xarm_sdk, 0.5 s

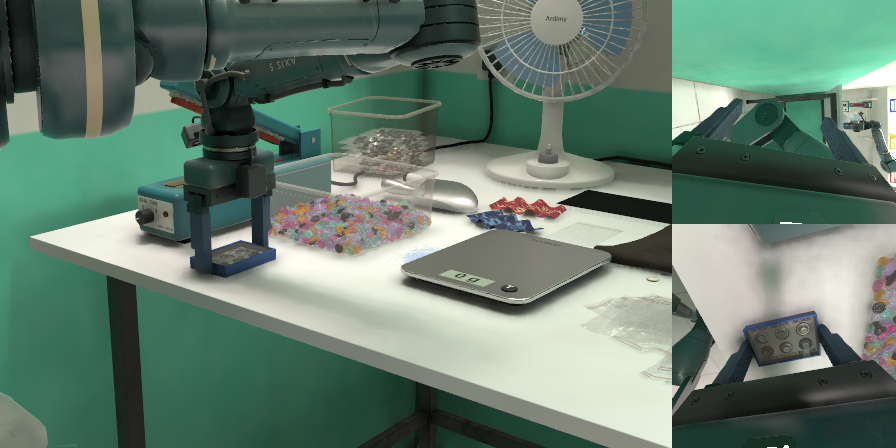R 314 -398 764, 0 0 -100, 54 -84 0, 88. L 78 343 512, 80 -57 -18, -8 -41 91, 110. Base. Camera -788 -144 1125, 91 -32 -28, -33 -94 0
right.set_servo_cartesian([313.7, -397.9, 764.4, 179.9, -0.1, 32.4])
right.set_gripper_position(681)
left.set_servo_cartesian([78.3, 343.4, 511.9, 101.2, -21.8, 50.3])
left.set_gripper_position(850)
base.move(0.0, 0.0, 0.0)

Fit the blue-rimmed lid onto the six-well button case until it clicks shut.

right.set_servo_cartesian([312.9, -397.7, 767.7, 179.8, -0.1, 32.4])
right.set_gripper_position(797)
left.set_servo_cartesian([78.5, 343.5, 512.5, 101.3, -21.8, 50.2])
